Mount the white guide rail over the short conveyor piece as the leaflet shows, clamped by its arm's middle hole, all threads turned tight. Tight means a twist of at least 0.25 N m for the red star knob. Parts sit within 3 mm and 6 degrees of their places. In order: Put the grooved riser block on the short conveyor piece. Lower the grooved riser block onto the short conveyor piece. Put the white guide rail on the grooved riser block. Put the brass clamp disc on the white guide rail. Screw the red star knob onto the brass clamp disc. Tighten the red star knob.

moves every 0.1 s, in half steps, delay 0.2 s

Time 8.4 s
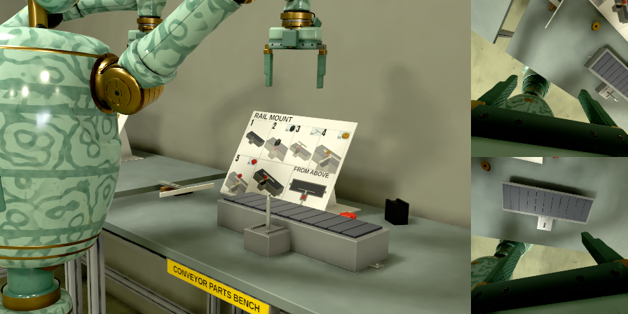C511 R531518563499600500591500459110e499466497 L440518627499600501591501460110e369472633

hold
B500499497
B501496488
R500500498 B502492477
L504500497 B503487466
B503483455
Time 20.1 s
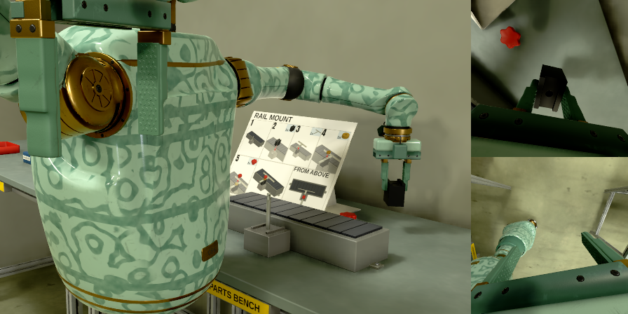C511 R476518350499600501458500409110e411466382 L601584591501600501599499489040e532517612

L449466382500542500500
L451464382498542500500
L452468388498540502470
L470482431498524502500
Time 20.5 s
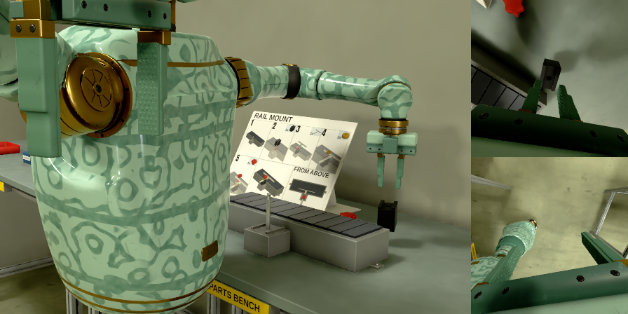C511 R476518350499600501458500409110e411466382 L589575563501600501590499456030e535515611

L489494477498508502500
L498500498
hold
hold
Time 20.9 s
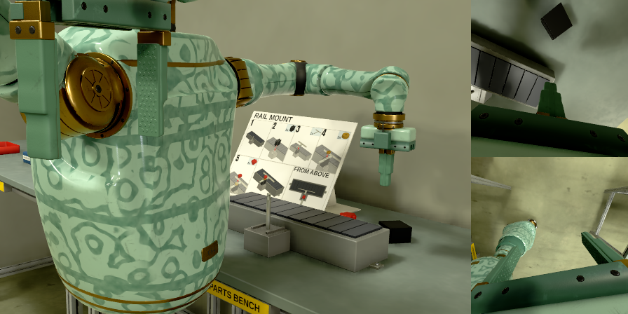C511 R476518350499600501458500409110e411466382 L584572552501600500583500444000e538514608

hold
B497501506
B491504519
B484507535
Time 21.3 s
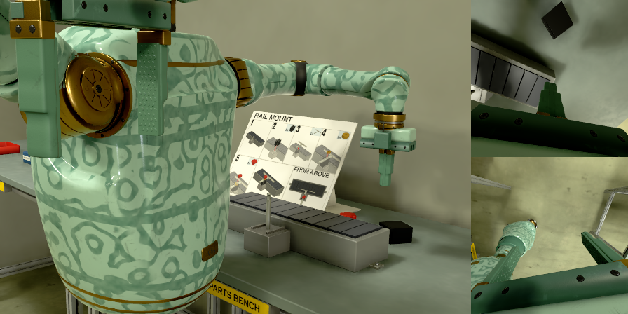C511 R476518350499600501458500409110e411466382 L584572552500600500583500444000e537514609

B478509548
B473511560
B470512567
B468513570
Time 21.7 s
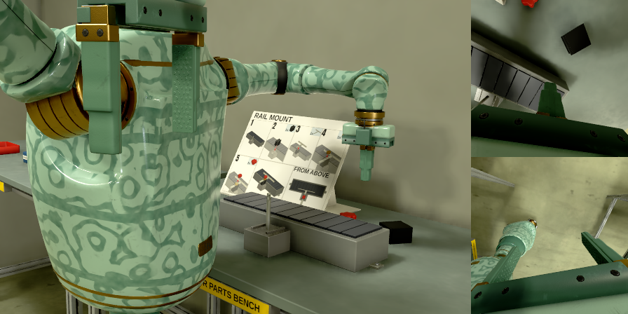C511 R485518357499600501467501406110e417466383 L573572568500600500588500452000e523514621

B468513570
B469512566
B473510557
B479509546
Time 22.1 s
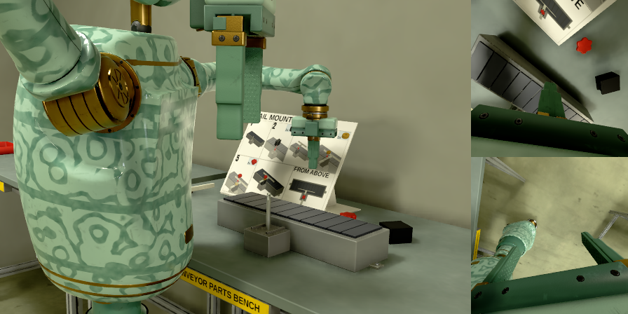C511 R504518380499600500489500401110e434466390 L541572605500600500596500473000e476514646

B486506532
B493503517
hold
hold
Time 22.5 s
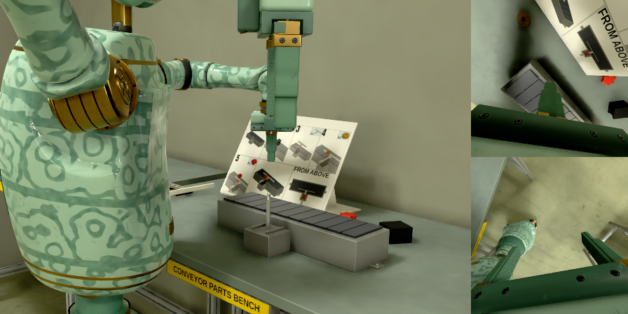C511 R512517393499600500502500400110e440466394 L521572621500600500599500485000e455514653

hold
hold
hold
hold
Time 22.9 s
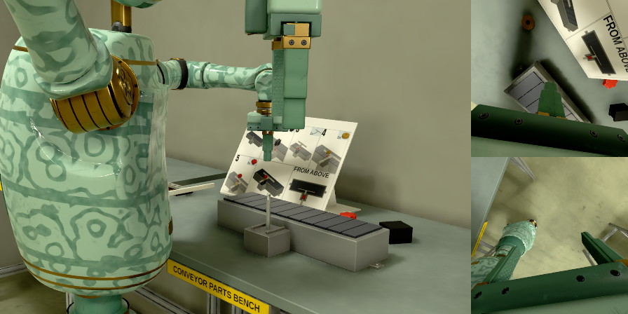C511 R512518393499600500502500400110e440466394 L521572621500600500599500485000e455514653

L509502493500492498540
L520504485501484494540
L541510474501470490540
L561514463500454486540
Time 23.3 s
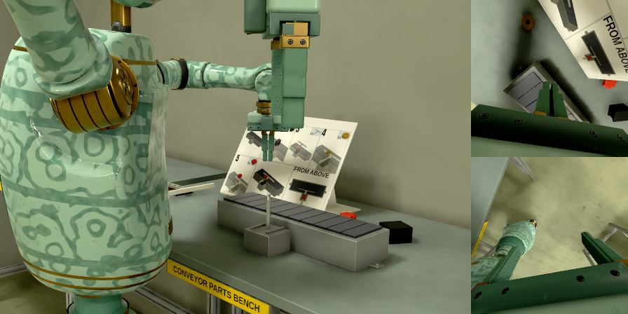C511 R512518393499600500502500400110e440466394 L522572620501600500599499489034e457513652

L580518450499438480523
L595522440496428474500
L602524435492424471500
L604524433487422467500
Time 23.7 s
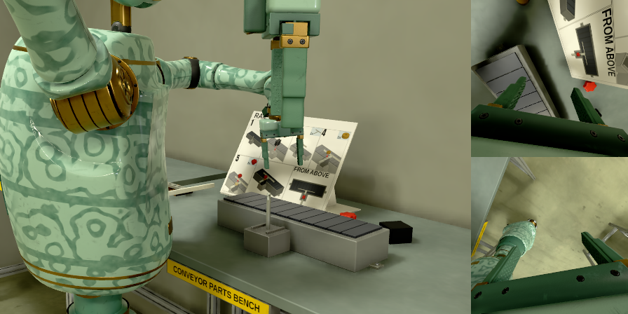C511 R512518393499600500502500400110e440466394 L534575613510599502597489520082e467513650

L604522433483422466500
L604522433481422466500
L604522433477426467500
L602524435475428465500
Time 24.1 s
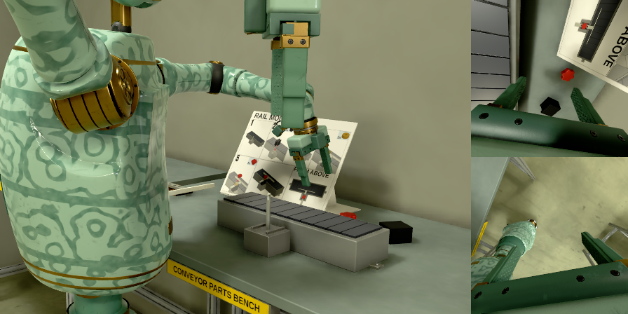C511 R512518393499600500502500400110e440466394 L559581597532595507561474575082e489518638

L598526438471432466500e564540435
L591528443471438468500e553544434
L580530450474446471500
L563534459476458475500
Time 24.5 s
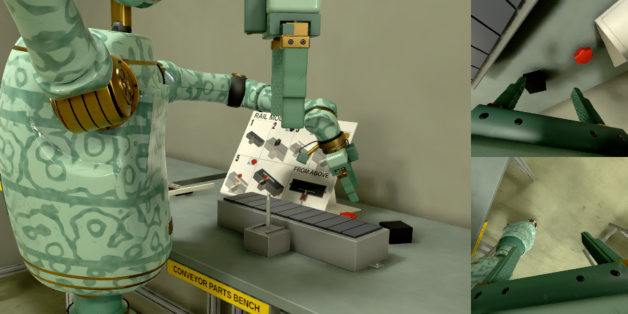C511 R512518393499600500502500400110e440466394 L580587583549587510509484598082e503527624

L541532474483474482500
L520526487492486489500e509518479
hold
L502502500
